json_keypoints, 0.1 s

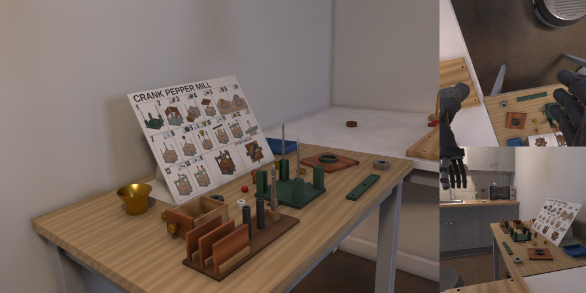R 435 -549 1208, 1 0 -100, 15 99 0, 127, tips 0 -78 176, 30 73 178, 0 73 178, -30 73 178. Base. Camera 267 403 1212, 71 -64 -28, -68 -73 -6
{"arm": {"points": [434.3, -548.6, 1328.2, 424.0, -621.7, 1208.3, 445.9, -476.1, 1208.1], "thumb": [0.0, -77.6, 176.2], "index": [30.3, 72.9, 178.1], "middle": [0.0, 72.9, 178.1], "ring": [-30.3, 72.9, 178.1]}, "base": [0.0, 0.0, 0.000]}

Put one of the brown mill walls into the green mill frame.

{"arm": {"points": [470.6, -491.1, 1329.0, 452.3, -555.4, 1209.1, 488.0, -426.9, 1208.9], "thumb": [0.0, -71.6, 176.1], "index": [30.3, 61.9, 178.1], "middle": [0.0, 61.9, 178.1], "ring": [-30.3, 61.9, 178.1]}}
